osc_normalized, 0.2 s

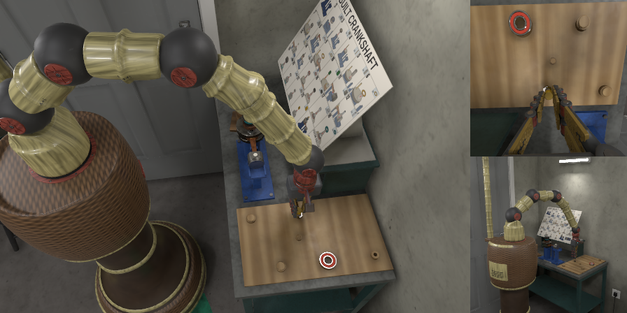R 621 -296 65, 0 0 -100, -96 29 1, 18. Base. Camera 302 -709 1096, 17 55 -82, 92 -39 -7

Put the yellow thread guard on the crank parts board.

[-0.155, -0.034, 0.080, 0.000, 0.000, 0.000, 0.82, 0.000, 0.000, 0.000]
